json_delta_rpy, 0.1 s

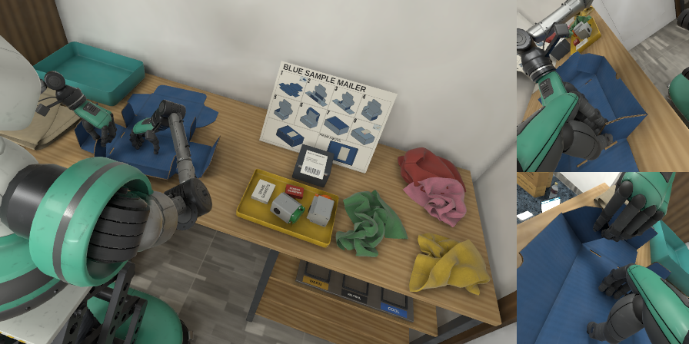R 519 37 18, 0 0 -100, 3 100 0, 52, tips 15 13 125, 21 79 125, 4 80 125, -13 81 122, -27 83 109. L 445 143 70, -1 -1 -100, -11 99 0, 0, tips 16 -38 124, 22 -50 125, 3 -50 125, -12 -49 121, -27 -48 109. Base. Camera -169 -460 854, 66 9 -75, 28 -95 14

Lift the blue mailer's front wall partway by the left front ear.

{"right": {"grip": 0.55}, "left": {"position": {"x": 4.4, "y": -0.1, "z": -0.4}, "rotation": {"roll": -0.6, "pitch": 4.0, "yaw": -0.4}}}
